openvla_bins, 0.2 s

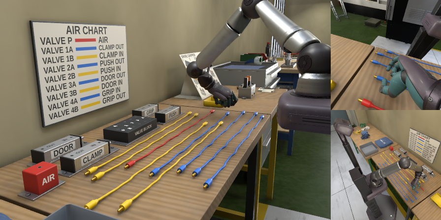R 285 -20 1378, 23 75 62, 88 11 -46, 14, tips 17 27 106, 17 68 108, 6 44 74, -10 40 66, -21 39 60. Base. Camera 366, -2 -97 -24

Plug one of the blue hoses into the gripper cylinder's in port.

127 130 128 128 121 125 37 128 128 128 128 128 128 128 128 128 128 128 128 128 128 128 128 128 128
